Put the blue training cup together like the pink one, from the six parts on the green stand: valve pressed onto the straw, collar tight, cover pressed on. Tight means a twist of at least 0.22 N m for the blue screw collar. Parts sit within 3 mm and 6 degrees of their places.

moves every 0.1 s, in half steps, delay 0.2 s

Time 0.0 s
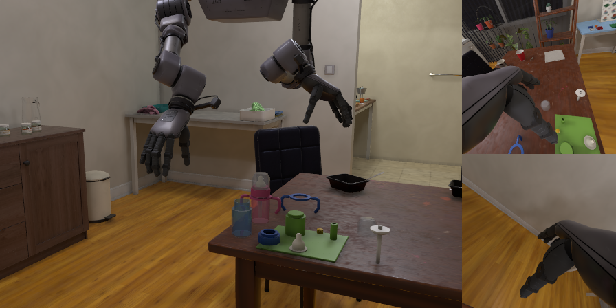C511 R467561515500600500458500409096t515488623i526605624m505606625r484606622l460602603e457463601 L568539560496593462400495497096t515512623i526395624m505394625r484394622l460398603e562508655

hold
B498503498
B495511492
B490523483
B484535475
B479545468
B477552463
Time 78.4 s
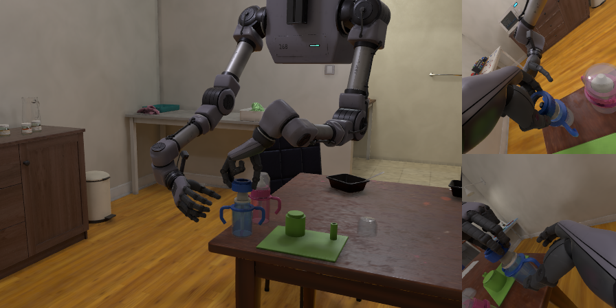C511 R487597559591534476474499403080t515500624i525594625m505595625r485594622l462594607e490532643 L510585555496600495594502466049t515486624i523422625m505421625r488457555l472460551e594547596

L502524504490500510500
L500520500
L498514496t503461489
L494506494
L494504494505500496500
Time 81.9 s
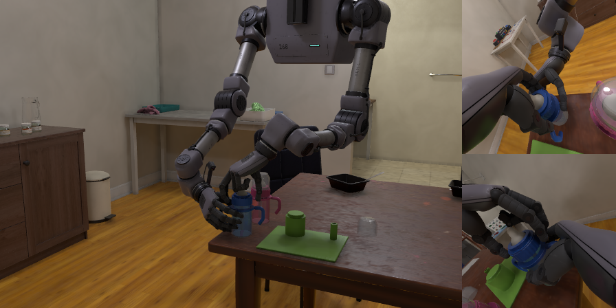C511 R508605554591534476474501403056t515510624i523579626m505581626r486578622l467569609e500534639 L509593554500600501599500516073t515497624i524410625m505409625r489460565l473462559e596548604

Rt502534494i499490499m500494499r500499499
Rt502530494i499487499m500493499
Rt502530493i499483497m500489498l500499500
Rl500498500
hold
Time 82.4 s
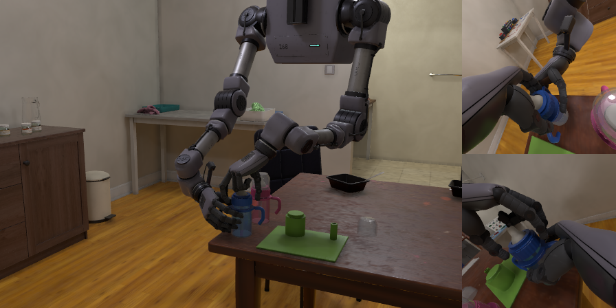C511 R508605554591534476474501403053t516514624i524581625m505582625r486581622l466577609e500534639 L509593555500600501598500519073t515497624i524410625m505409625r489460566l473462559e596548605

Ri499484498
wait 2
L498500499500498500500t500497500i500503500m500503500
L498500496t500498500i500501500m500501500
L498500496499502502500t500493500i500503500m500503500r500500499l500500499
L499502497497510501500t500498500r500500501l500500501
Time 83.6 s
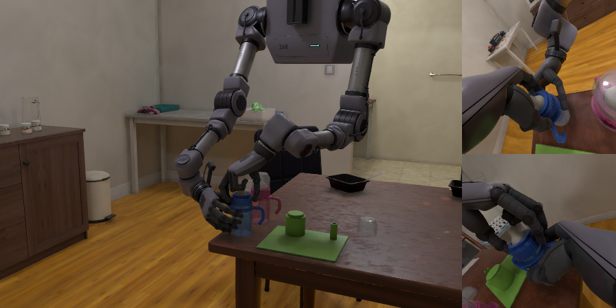C511 R508605554591534476474500403053t515514624i524581625m505582625r486580622l466575609e500534639 L508593554500600499599500486054t515489625i523420625m505420625r489460567l473462560e594547598

L500500500503596499500t500497499i500501499m500501499l500500499
L502500501501598498500t500490499i500502499m500501498r500500497l500500497
L503500499500598500500t500485499i500503500m500502499
L502498501500596500500t499487499m500504499r500500497
L499498502501592498500i499507500m500507499r500500497l500500498
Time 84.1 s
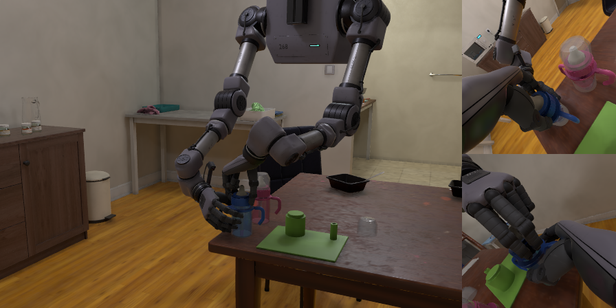C511 R508605554591534476474501403053t515513624i524581625m505582625r486580622l466575609e500534639 L509593554499600500553500416052t516488624i523421625m505421625r489460564l473462557e580539581

L499498502501578498500l500500498
R500500500 L502498501501556498500t500491499i500505499m500505499
L502498501t500497500i500501500m500501500r500500501l500500501
L499498502498502499500t500499500i500499500m500499500
L499498502498474499500t501500500i500498500m500498500
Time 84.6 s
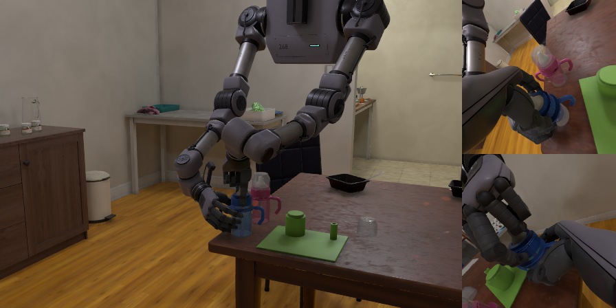C511 R508605554591534476474500403053t515513624i524580625m505582625r486580621l466575609e500534639 L509593554499600500498500400053t515489624i523421625m505421625r489460561l473462555e568529573

L499500502500450500500t501500500i500498500m500498500r500500501
L500500500500430500500t501500500i500498500m500498500
L500500500500414500500t500502500i500496500m500497500
L500502500502406501500t500505500i501494500m500494500r500500501l500500501
L500502500502404501500t499504500m500495500r500500502l500500502
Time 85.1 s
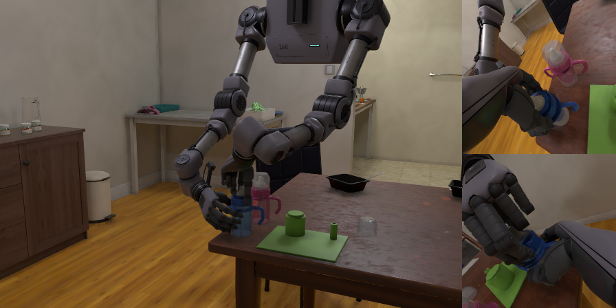C511 R508605554591534476474500403053t515513624i524580625m505582625r486580621l466575609e500534639 L508593554500600499545499411057t516491624i524418626m505418625r489460563l473462557e577537579

L500502500500402500500t499502500r500500503
L498500499500402500500l500500502
L499500497499404502500t500499500
L499500497499408502500
L500500500499422502500
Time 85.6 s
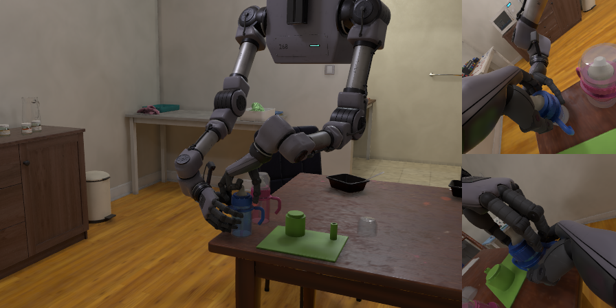C511 R508605554591534476475501403053t515513624i524580625m505582625r486580621l466575609e500534639 L508593554500600501597500477066t515494624i524413626m505413625r489460566l473462559e592546595

L500500500497444501500t500498500i500501500m500502500
L501502498498472499500t500495500i500504500m500505500
L500502500500500500500t500492500i499508500m500509500
L498502499500528500500t500490500i499510500m500510500
L500500500500550500500t500489500i499511500m500511500
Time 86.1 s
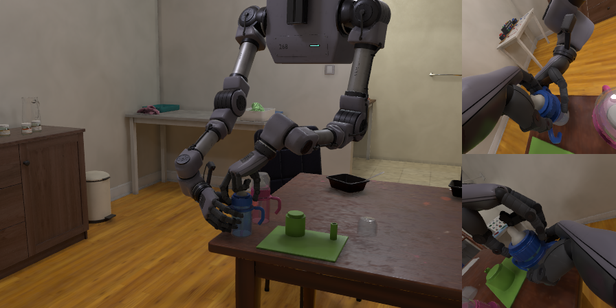C511 R508605554591534476474501403053t515513624i524580625m505582625r486580621l466575609e500534639 L508593554500600500599500517056t515489624i524417626m505418625r489460566l473462560e595548604

L500500500500570500500t500499500i500500499m500501500
L502500501500588500500t500494500i500501500m500502499r500500499l500500499
L502500501500594500500t500489499i500503499m500504498r500500497l500500497
L502500501500596500500t500487498i500505499m500506498
L502500501500594500500i500505499r500500497
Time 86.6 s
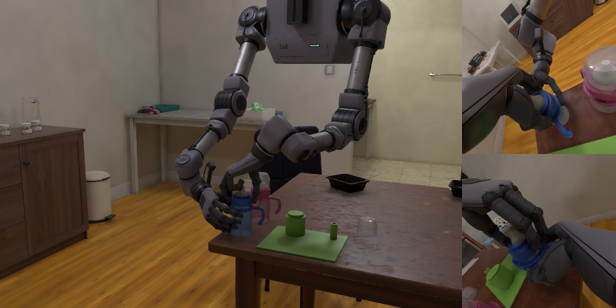C511 R508605554591534476474500403053t515513624i524580625m505582625r486580621l466575609e500534639 L508593554500600500588500453052t515488625i523421626m505421626r489460565l473462558e589545590

L502498501500598500500i500506500m500507499r500500497l500500498
L500498500501598498500t501488499l500500498
L500498500501594498500r500500497l500500498
L500498500500578500500r500499497l500500498
L502498501500556500500
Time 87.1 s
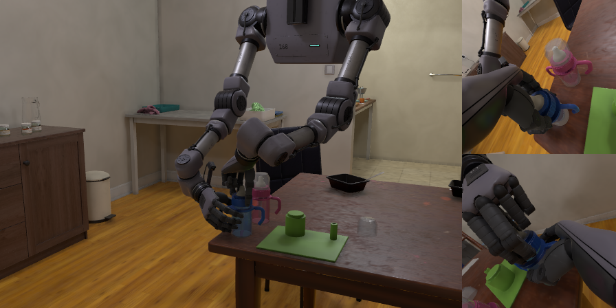C511 R508605554591534476474500403053t515513624i524580625m505582625r486580621l466575609e500534639 L509593554500600500523500403051t515488624i523421626m505421626r489460560l473462555e573533576

L502498501501530498500r500499498l500499498
hold
hold
L500498500500496500500t500490499i500503499m500504499r500499499l500500499
L500498500500488500500t500497500i500501500m500501500r500499500l500501500
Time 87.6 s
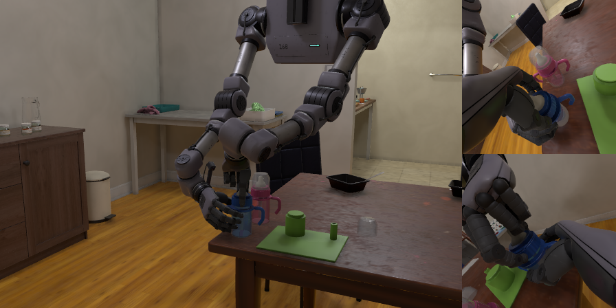C511 R508605554591534476474500403053t515513624i524580625m505581625r486580621l466575609e500534639 L509593554500600500496500400051t515488624i523422626m505422626r488459557l473461552e567528573

L500498500500470500500t500501500i500499500m500499500r500500501l500500501
L499500502500450500500r500501501l500500501
L500500500498428499500t501501500i500499500m500499500
L500502500500414500500i500499500
L500502500499406502500t501503500i500497500m500497500
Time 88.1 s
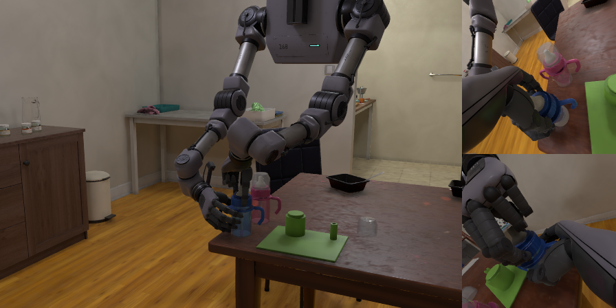C511 R508605554591534476474501403053t515513624i524580625m505582625r486580621l466575609e500534639 L509593554501600500538500408055t515490624i523420626m505420626r488459558l473461553e574534577

L500502500499406502500t500505500i501493500m500493500r500501502l500500502
L498500499499406502500t500504500r500501505l500501504
L498500499500406500500t500501500r500501506l500501505
L499500497500404500500r500500505
L498502499499406502500t500499500r500500504l500500502
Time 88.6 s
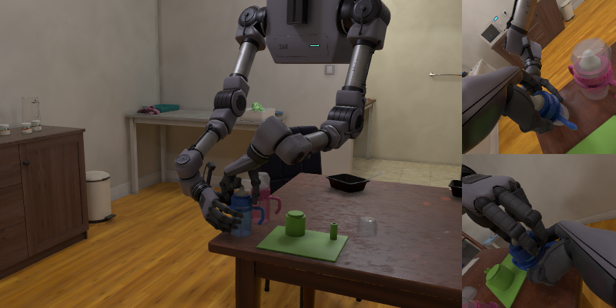C511 R508605554591534476474501403053t515513624i524580625m505582625r486580621l466575609e500534639 L508593554501600500592500460066t515494624i524414626m505413626r489460562l473462557e590545591

L498500499499422502500l500500501
L500500500497446501500t500498500i500501500m500502500l500500501
Lt500495500i500505500m500505500
L500502500500500500500t500491500i499508500m500509500
L500502500500526500500t500489500i499510500m500510500
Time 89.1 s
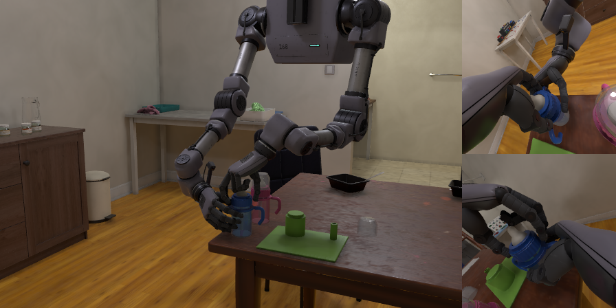C511 R508605554591534476474501403053t515513624i524580625m505582625r486580621l466575609e500534639 L508593554500600500598500518062t515492624i524415626m505415626r489460566l473462559e595548605

L500502500500550500500t500494500i499510500m500511499
L500500500500572500500t500499500i500500499m500501499
L500500500500588500500t500494499i500501499m500502498r500500499l500500499
L502500501500596500500t500488499i500502500m500503499r500500497l500500497
Ri499484498r499497500 L502500501500598500500t500487499i500505500m500505499
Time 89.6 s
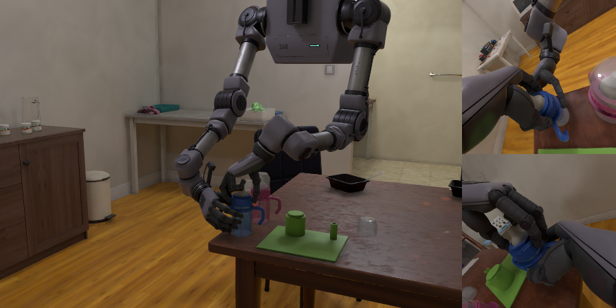C511 R508605554591534476474500403053t515513624i524580625m505581625r486580621l466575609e500534639 L508593554500600500595500470053t516489625i523420625m505421625r489460566l473462559e592546594

L502500501500596500500t500487499i500506500m500507499r500500497
L502500501500596500500r500500497l500500498
L502498501501598498500l500500498
L502498501501592498500r500500497l500500498
L500498500501578498500r500499497l500499498
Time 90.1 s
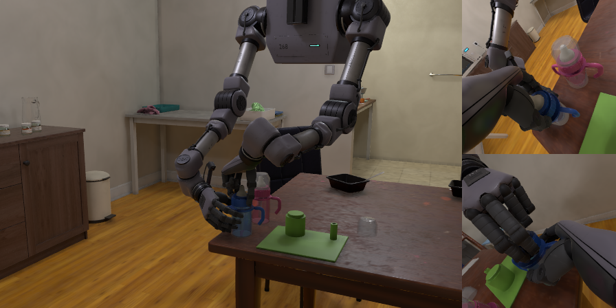C511 R508605554591534476474500403053t515513624i524580625m505581625r486580622l466575609e500534639 L509594554499600499538500408051t515487624i523421626m505421625r489460561l473462555e576536578

L502498501500556500500t500491499i500504499m500505499r500500498
L502498501500526500500t500497500i500501500m500502500r500500501l500500501
L500498500501498498500t501500500i500499500m500499500
L500498500501472498500t501500500r500500502
L500500500500452500500t501500500i500499500m500499500
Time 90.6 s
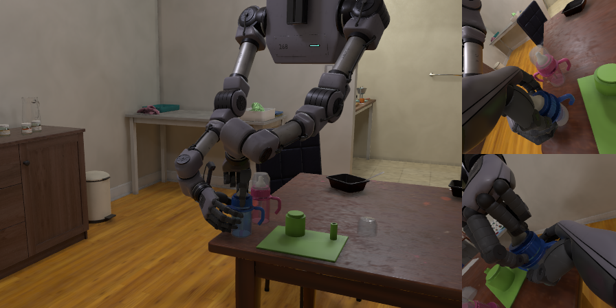C511 R508605554591534476474500403053t515513624i524580625m505582625r486580622l466575609e500534639 L509593554500600500502500400054t515489625i523421626m505420626r489460560l473462555e568529573

L500502500500430500500t500501500i500498500m500499500
L499502502500412500500t500502500i500496500m500497500
L498500499500404500500t500505500i501493500m500493500r500500502l500500501
L500500500499406502500t500504500m500494500r500500504l500500503
L498500499499402502500t500502500i500497500l500500503
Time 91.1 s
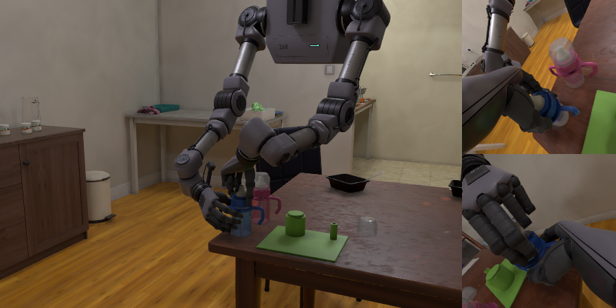C511 R508605554591534476474501403053t515513624i524580625m505582625r486580622l466575609e500534639 L509593554501600500560500420060t515492625i524416626m505417626r489460561l473462555e581539581

L500502500499402502500r500500503l500500503
L498500499499406502500t500499500
L498500499499408502500
L498500499499422502500r500500501l500500501
L499500497499444502500t500499500i500501500m500502500
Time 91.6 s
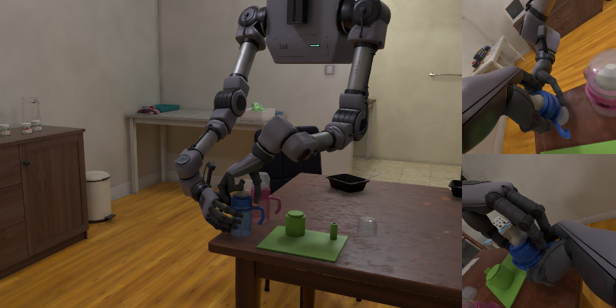C511 R508605554591534476475501403053t515513624i524580625m505582625r486580622l466575609e500534639 L508593554500600501600500493065t515493625i524413626m505413626r489460565l473462559e594547599

L499500497498474499500t500495500i500505500m500505500
L500500500498500499500t500492500i499508500m500509500
L499502502500526500500t500490500i499510500m500510500
L500502500500548500500t500501500i499510500m500511500
L500500500500572500500t500499500i500500499m500501500
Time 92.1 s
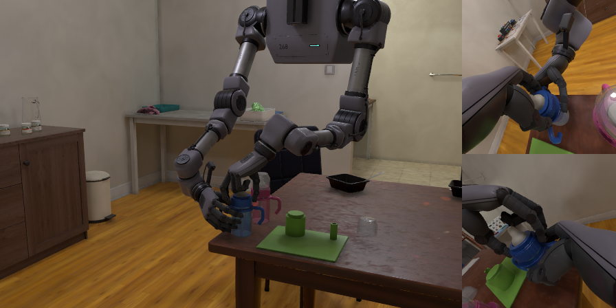C511 R508605554591534476474501403053t515513624i524580625m505582625r486580622l466575609e500534639 L508594554500600500599500510053t515489625i523420626m505421626r489460566l473462560e595548603

L502500501500588500500t500493500i500500499m500501499r500500499l500500499
L504500500500596500500t500486499i500501499m500501498r500500497l500500497
L502500501500596500500t500487499i500504500m500504498
L500500500500596500500t500488499i500506500m500507499r500500497
L499498502503596499500i499507500r500500497l500500498
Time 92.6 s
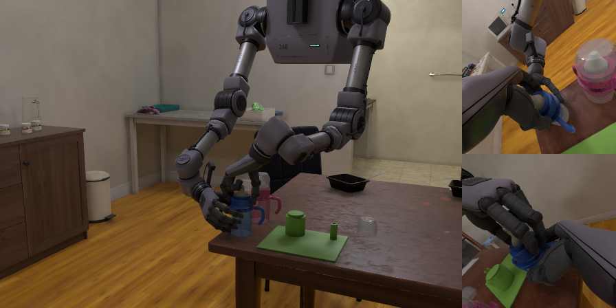C511 R508605554591534476474500403053t515513624i524580625m505581625r486580622l466575609e500534639 L509594554500600499579500439052t515487625i523420625m505420625r489460564l473462557e586543587

L502498501501596498500m500507499l500500498
L502498501500592500500r500500497l500500498
L502500501500578500500l500500498
L502498501501556498500r500499497l500499498
L502498501501530498500
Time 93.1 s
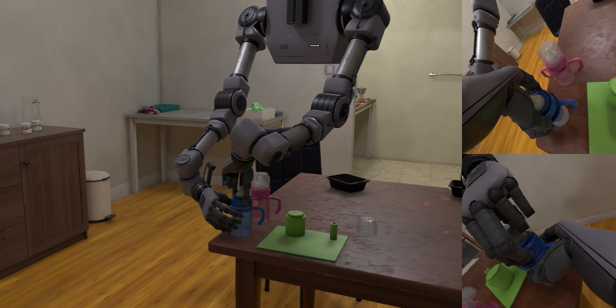C511 R508605554591534476474500403053t515513624i524580625m505581625r486580622l466575609e500534639 L509594554499600500509500400052t515488625i523421625m505422626r489460559l473462554e570531574

Li500505499r500499498l500499498
hold
Rt503531493i500485498r499497500 Lr500499499l500499498
Lt501490499i500503500m500504499l500499499
L500500500500496500500t500497500i500501500m500501500l500500501
L499500502500488500500t500501500i500499500m500499500r500501501
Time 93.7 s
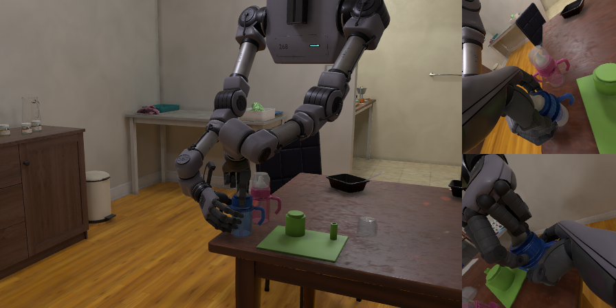C511 R508605554591534476474500403053t515513624i524580625m505581625r486580622l466575609e500534639 L509594554500600500496500400052t515489625i523422625m505422626r488458557l472460551e567528573

L500498500500470500500
Ri500485498r499497500 L500500500500450500500i500499500m500499500
Ri500484498r499497500 L500502500500428500500t501500500i500498500m500499500
Rt503530493i500484497r499497500 L498502499499414502500t500502500i500497500m500497500
Ri500484497r499497500 L498500499499404502500t500505500i501493500m500492500r500500502l500501502
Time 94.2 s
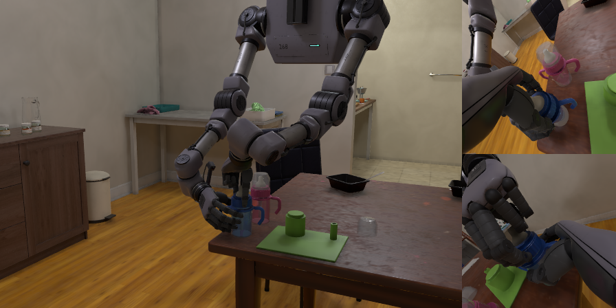C511 R508605554591534476474500403053t515513624i524580626m505582625r486580622l466575609e500534639 L509594554500600500530500404055t514491625i523420625m505420626r488459557l472461553e574534576

Ri500484498r499497500 L500500500500406500500m500493500r500501505l500501504
Ri500485498r499497500 L497500501500406500500t501502500r500501506l500501505
Ri500485498r499497500 L498500499499404502500t501499500r500501506l500501504
Ri500484498r499497500 L499500497499406502500l500501503
Ri500484498r499497500 L501500498499408502500l500500502
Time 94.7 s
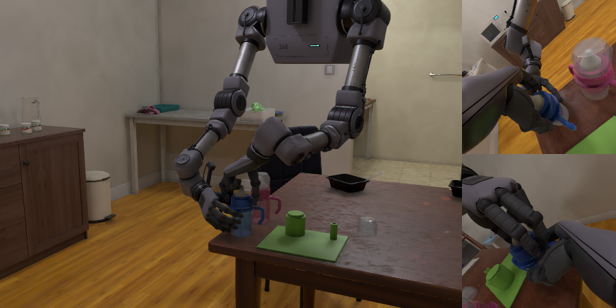C511 R508605554591534476474501403053t516513624i524581625m505582625r486580622l466575609e500534639 L508594554500600500592500461066t515495625i524413625m505413626r489460564l473462558e590545591

Ri500484498r499497500 L498500499499424502500r500500501
Ri500484498r499497500 L498500499499444502500i500502500m500502500
Ri500484498r499497500 Lt500496500i499506500m500505500
Ri500484498r499497500 L500502500498500499500t500493500i499509500m500509500
Ri500484498r499497500 L500502500498528499500t500490500i499510500m500510500
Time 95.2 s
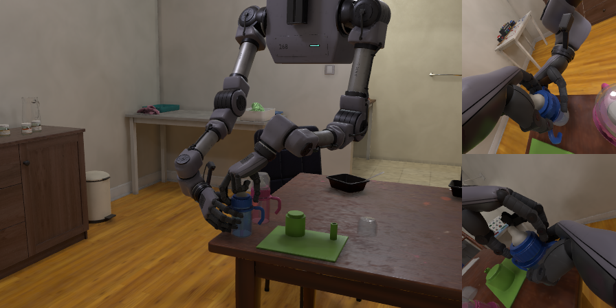C511 R508605554591534476474501403053t516513624i524581625m505582625r486580622l466575609e500534639 L508594554499600501598501518063t515493625i524416625m505415626r489460566l473462560e596548605

Ri500484498r499497500 L500500500500550500500t500490500i499511500m500511500
Ri500484498r499497499 L500500500500570500500t500499500i500501500m500501499
Ri500484498r499497499 L502500501500586500500t500491499i500503499m500503498r500500498l500500498
Ri500484498r499497500 L502500501500596500500t500484498i500505499m500506498r500500497
Ri500484498r499497500 L502500501500598500500t500482498i499507499m500508498l500500497
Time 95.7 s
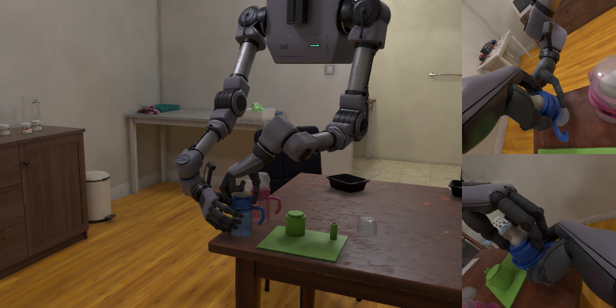C511 R508605554591534476474500403053t516513624i524581625m505582625r486580621l466575609e500534639 L508594554500600500592500461052t515488625i523421625m505421625r489460565l473462559e592546594

Rt502530494i500484498r499497500 L502500501500594500500t500482497i499510499m500510498r500500497
Ri500484498r499497500 L502498501501596498500r500500497l500500498
Ri500484498r499497500 L500498500501598498500l500500498
Rt502530493i500484498r499497500 L500498500501592498500t501482498r500500497l500500498
Ri500485498r499497500 L502498501500576500500
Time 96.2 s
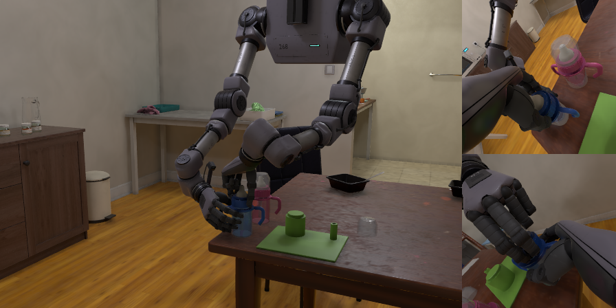C511 R508605554591534476474500403053t516513624i524580625m505582625r486580622l466575609e500534639 L509594554500600500538500407051t515488624i523422625m505422625r489460561l473462555e576536578

Ri500485498r499497500 L502498501500556500500t501486498i500507499m500507498l500500499
Ri500485498r499497500 Lt500495500i500502500m500502500r500500501
Ri500485498r499497500 L500498500501500498500t500499500i500499500m500499500r500500502l500500501
Ri500484498r499497500 L500498500500474500500t500500499
Ri500484498r499497500 L498498499498450499500t501500500i500498500m500499500
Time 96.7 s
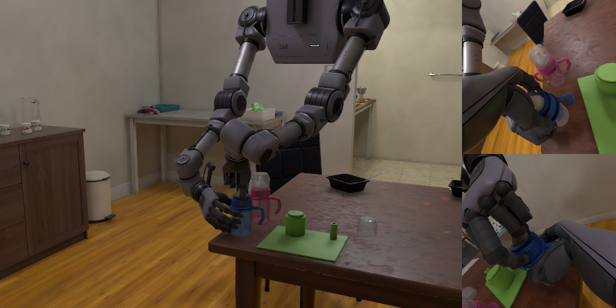C511 R508605554591534476474500403053t515513624i524580625m505582625r486580622l466575609e500534639 L509594555500600501499501400053t514490624i523422625m505421626r489460560l473462554e568529573

Ri500484498r499497500 L500500500498428499500t501500500m500499500
Ri500484498r499497499 L500502500500412500500t500502500i500497500m500497500
Ri500484498r499497499 L500502500502406501500t500505500i501492500m500493500r500500502l500500501
Ri500484498r499497500 L498500499500404500500t500504500i501493500r500500503l500500503
Ri500484498r499497500 L498500499499404502500t500501500r500500504l500500503
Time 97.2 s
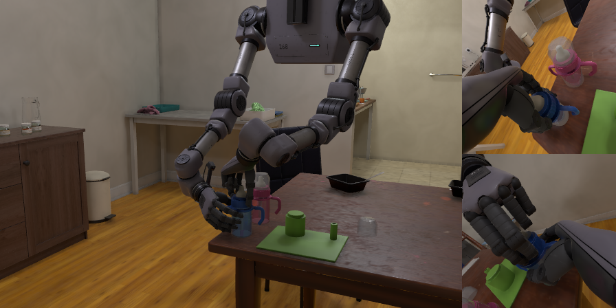C511 R508605554591534476474501403053t515513624i524581625m505582625r486580622l466575609e500534639 L509594554501600500560500420060t515492624i524418625m505417626r489460561l473462555e581539582

Ri500484498r499497500 L498502499499404502500r500500503l500500503
Ri500484498r499497500 L500502500499404502500r500500502
Ri500484498r499497500 L498500499499408502500
Ri500484498r499497500 L500500500499424502500r500500501
Ri500484498r499497500 L499500497499446502500t500497500i500502500m500502500
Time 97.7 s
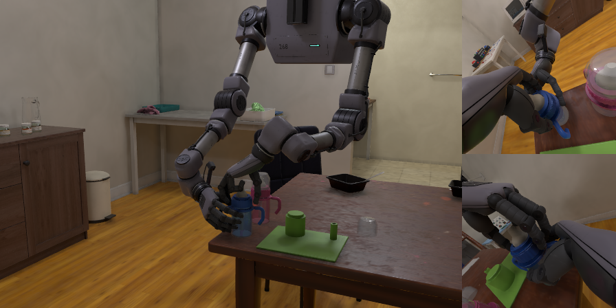C511 R508605554591534476475501403053t515513624i524581625m505582625r486581622l466575609e500534639 L508594554500600501600500494065t515493624i524413625m505413626r489460565l473462559e594547599

Ri500484498r499497500 Lt500494500i500505500m500505500
Ri500484498r499497500 L500502500498500499500t500491500i499508500m500509500
Ri500484498r499497500 L500502500498526499500t500489500i499510500m500510500
Ri500484498r499497500 L499500502500548500500t500501500i499511500m500511500
Ri500484498r499497500 L500500500500572500500t500497500i500501500m500501499
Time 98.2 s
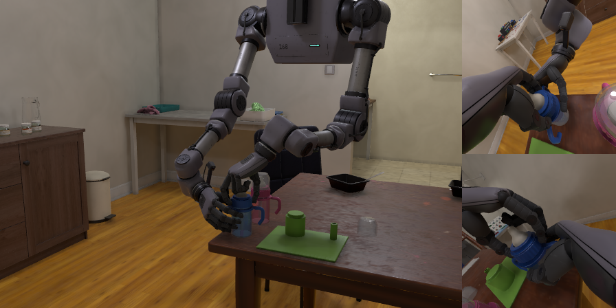C511 R508605554591534476474501403053t515514624i524581625m505582625r486581622l466575609e500534639 L508594554500600500599500510053t515488624i524420625m505420626r489460566l473462559e595548603

Ri500484498r499497500 L502500501500588500500t501488499i500502499m500502498r500499498l500500498
Ri500484498r499497500 L502500501500594500500t501479498i500503499m500504498r500500497
Ri500485498r499497500 L502500501500594500500i500507499m500507498l500500497
Ri500485498r499497500 L502500501500598500500t501481497i499509499m500509498r500500497
Ri500485498r499497499 L501498503501598498500m500510498r500500497l500500498
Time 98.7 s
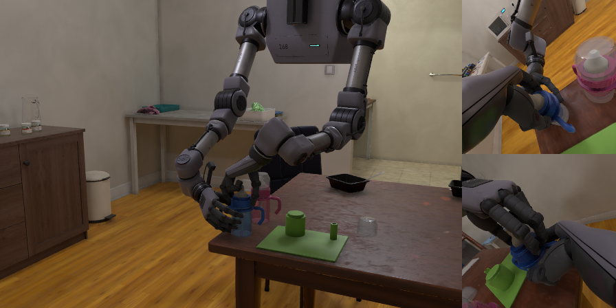C511 R508605554591534476474500403053t515513624i524580625m505582625r486580622l466575609e500534639 L509594554499600499574500432051t515486624i523420625m505421625r489460563l473462557e587543587

Ri500485498r499497499 L501498503501596498500l500500498
Ri500485498r499497500 L501498503501592498500r500500497l500500498
Ri500485498r499497500 L502498501501576498500
Ri500485498r499497500 L500498500500554500500m500508498r500499497l500499498
Ri500485498r499497500 L502498501500530500500
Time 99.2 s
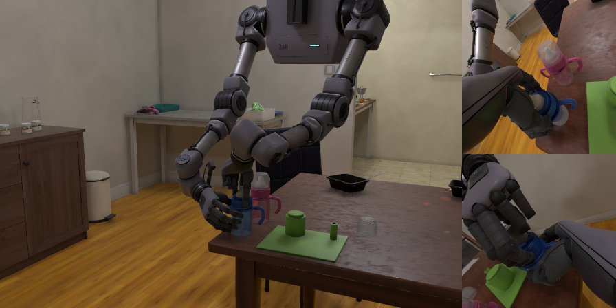C511 R508605554591534476474500403053t515513624i524580625m505581625r486580622l466575609e500534639 L509594554500600500509500400051t514487624i523421625m505422625r489460559l473462554e570531574

Ri500485498r499497500
Ri500485498r499497500 Lr500499499l500499498
Ri500485498r499497500
Ri500485498r499497500 Lt501486499i500505500m500506499l500499499
Ri500485498r499497500 L500498500500496500500t500495500i500502500m500502500l500500501
Ri500485498r499497500 L500498500500492500500t500501500i500499500m500499500r500501501l500501501
